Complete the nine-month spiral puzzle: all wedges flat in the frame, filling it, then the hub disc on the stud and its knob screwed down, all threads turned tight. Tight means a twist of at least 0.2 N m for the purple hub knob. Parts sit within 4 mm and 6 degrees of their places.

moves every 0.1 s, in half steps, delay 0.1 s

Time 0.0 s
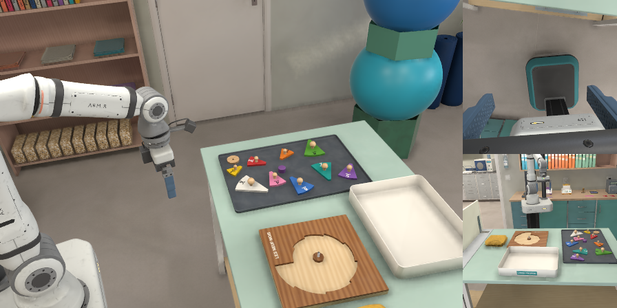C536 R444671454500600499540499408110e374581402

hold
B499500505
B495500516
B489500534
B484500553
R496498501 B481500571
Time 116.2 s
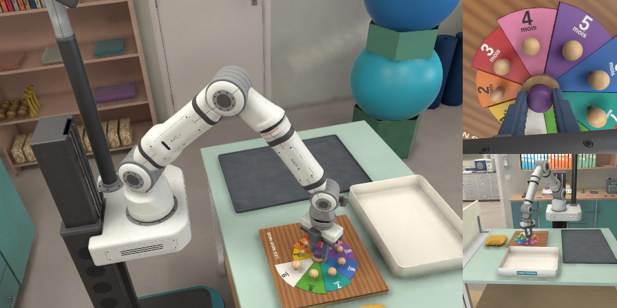C536 R547742449499600500572501431028e490612466

hold
R500494500
R497474500
R493446501500500500540
R477418506500500500540
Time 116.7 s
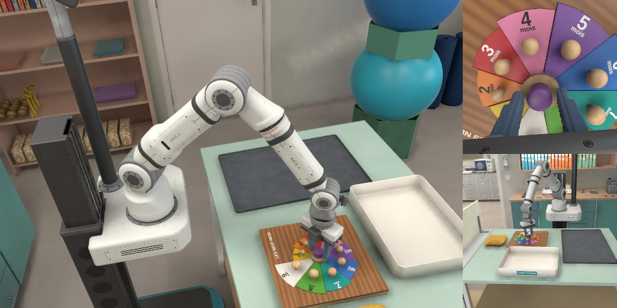C536 R548740449499600500571501430039e489611466

R461400512500500500540
R438400518500500500540
R418414523500500500540
R404436526501500501535
R401456526
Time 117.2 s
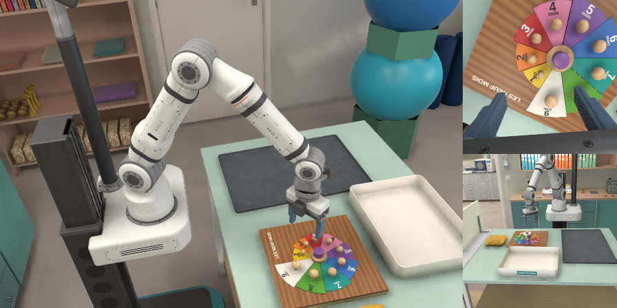C536 R535716453500600500571500430084e469595472

R420474522
R444486515
R472496509
hold
R500500500
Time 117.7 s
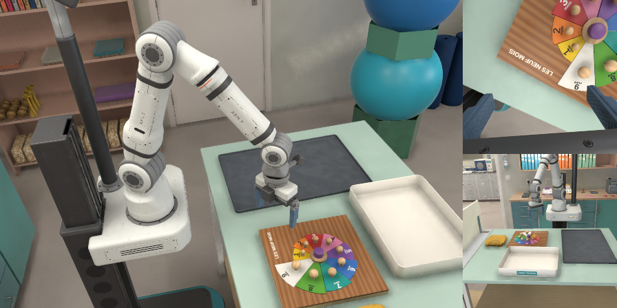C536 R516709458499600500571501430110e452587477

hold
hold
hold
hold
hold
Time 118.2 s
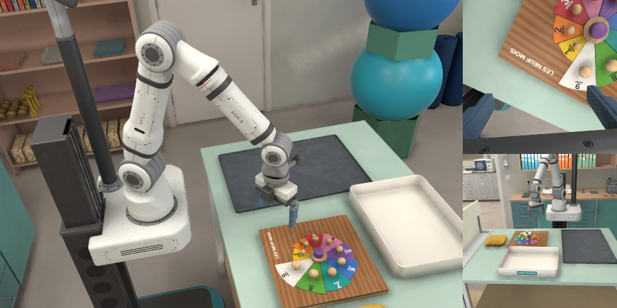C536 R516709458499600500571501430110e452587477

hold
hold
hold
hold
hold
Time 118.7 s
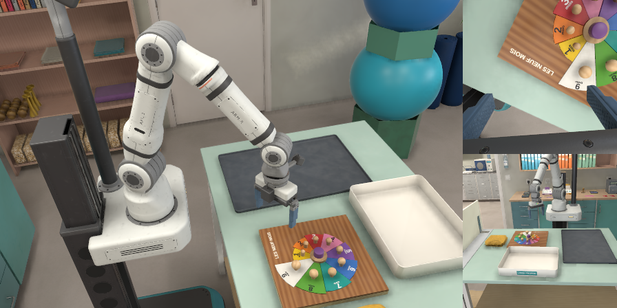C536 R516709458499600500571501430110e452587477

done
